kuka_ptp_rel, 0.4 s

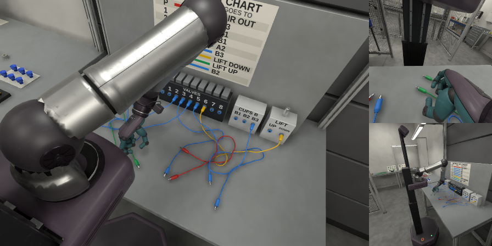R joints 24 74 35 105 146 -60 72, 291 23 919, -20 -33 -92, -86 51 1, 14, tips 17 27 106, 17 68 108, 6 43 74, -10 40 66, -21 39 59. Torso joints 882. Base. Camera -39 -272 1584, 61 23 -76, 42 -90 7

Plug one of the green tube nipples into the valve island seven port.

PTP_REL {A1 -0.10, A2 0.67, A3 -0.48, A4 0.35, A5 -0.56, A6 1.31, A7 1.07}
GRIP(13.7)
